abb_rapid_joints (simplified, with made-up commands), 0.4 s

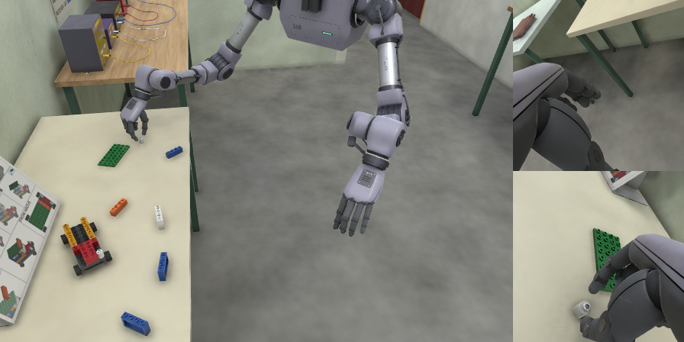R joints 19 25 85 25 -67 -2, 577 -438 36, 0 0 -100, 100 0 0, 16, tips 15 25 124, 22 67 126, 5 43 74, -11 40 66, -27 38 59. L joints 26 26 93 25 -82 1, 592 425 134, 0 0 -100, -100 0 0, 96, tips 15 12 123, 26 -105 124, 5 -106 125, -16 -106 122, -40 -102 103. Torso joints 387. Base. Camera 1313 652 846, -63 -46 -62, -59 81 0
T_ROB_R: MoveAbsJ [18.6,24.7,85.2,25.3,-67.3,-2.0], v10, fine, tool0;
T_ROB_R: g_MoveTo 15.8;
T_ROB_R: Set_thumb [14.6,24.6,124.1];
T_ROB_R: Set_index [22.3,67.4,125.7];
T_ROB_R: Set_middle [5.0,43.2,74.5];
T_ROB_R: Set_ring [-11.3,39.9,65.9];
T_ROB_R: Set_little [-27.1,37.6,59.2];
T_ROB_L: MoveAbsJ [25.8,25.6,93.2,25.3,-81.7,1.4], v10, fine, tool0;
T_ROB_L: g_MoveTo 96.0;
T_ROB_L: Set_thumb [15.0,12.0,123.1];
T_ROB_L: Set_index [25.9,-105.4,124.4];
T_ROB_L: Set_middle [5.0,-106.2,125.3];
T_ROB_L: Set_ring [-16.1,-106.3,121.7];
T_ROB_L: Set_little [-39.7,-102.0,103.2];
Set_torso [387.0];
Set_base [0.0,0.0,0.0];

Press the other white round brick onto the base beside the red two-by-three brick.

T_ROB_R: MoveAbsJ [18.4,24.0,83.3,25.0,-65.3,-2.8], v40, fine, tool0;
T_ROB_R: g_MoveTo 5.4;
T_ROB_R: Set_thumb [14.7,32.2,124.1];
T_ROB_R: Set_index [20.9,59.2,125.2];
T_ROB_R: Set_middle [5.0,43.1,74.5];
T_ROB_R: Set_ring [-11.4,39.8,65.8];
T_ROB_R: Set_little [-27.4,38.0,59.6];
Set_base [0.1,-0.3,0.0];
